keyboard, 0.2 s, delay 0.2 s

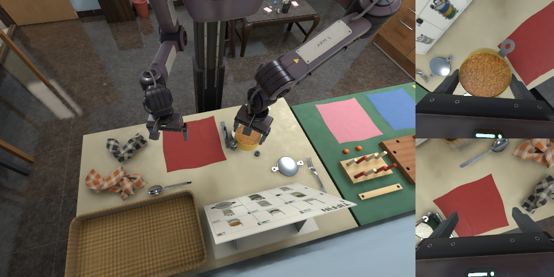R -139 641 386, 0 100 0, -100 0 9, 110. L 157 626 384, 0 100 0, -85 0 53, 95. Base. Camera 844, 1 86 51, 100 -1 0

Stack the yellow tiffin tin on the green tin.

L> d2 w31 q8 x10
